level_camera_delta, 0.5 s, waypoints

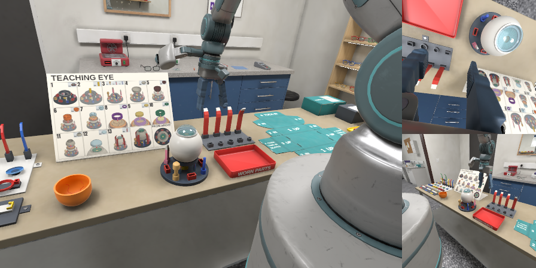R 24 281 757, -9 100 -3, -91 -10 -40, 76. Base. Camera 481, 4 46 89, 100 -8 0

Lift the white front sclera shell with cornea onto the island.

R421503379496500505500 B500500500
